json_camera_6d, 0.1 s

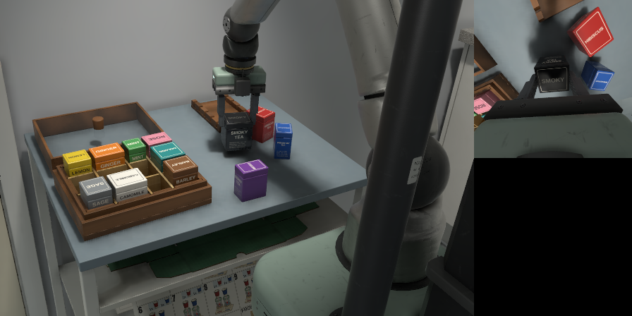R 0 -87 1217, -4 86 50, 98 -7 20, 61. Base. Camera 620, 4 -86 -50
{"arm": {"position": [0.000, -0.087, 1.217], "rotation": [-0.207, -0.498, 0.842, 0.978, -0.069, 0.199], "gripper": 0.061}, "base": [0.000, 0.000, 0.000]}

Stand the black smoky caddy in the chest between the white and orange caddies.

{"arm": {"position": [0.001, -0.126, 1.195], "rotation": [-0.207, -0.497, 0.843, 0.978, -0.069, 0.199], "gripper": 0.050}, "base": [0.000, 0.000, 0.000]}
